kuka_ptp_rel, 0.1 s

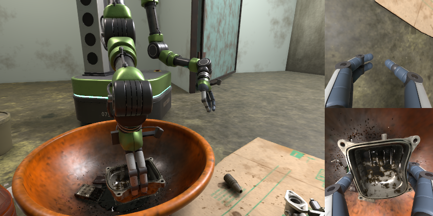R joints 60 27 45 -3 -108 -6, 308 -625 65, 5 -4 -100, 58 -81 6, 99, tips 0 -58 146, 12 57 147, -12 60 146. L joints -26 4 77 57 -63 73, 481 -91 106, 28 -32 -91, -30 -92 23, 26, tips 0 22 146, 12 -21 146, -12 -21 146. Torso joints 9. Camera 502 -1035 388, -25 92 -29, 96 26 -1

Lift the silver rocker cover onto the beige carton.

R: GRIP(84.1)
L: GRIP(26.9)
